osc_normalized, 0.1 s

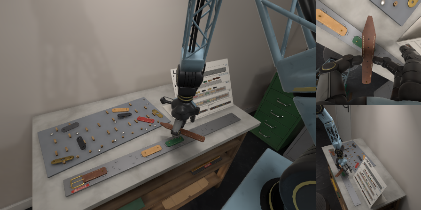R 491 -180 86, 1 -5 -100, 36 -93 5, 24, tips 0 -26 158, 30 95 176, 0 21 161, -30 95 176. Camera 161 298 633, 57 -57 -59, -67 -74 6

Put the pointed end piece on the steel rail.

[-0.045, -0.103, -0.006, 0.003, -0.010, -0.211, 0.88, 0.000, 0.000, 0.000, 0.000, 0.000, 0.000, 0.000, 0.000, 0.000, 0.000, 0.000, 0.000]
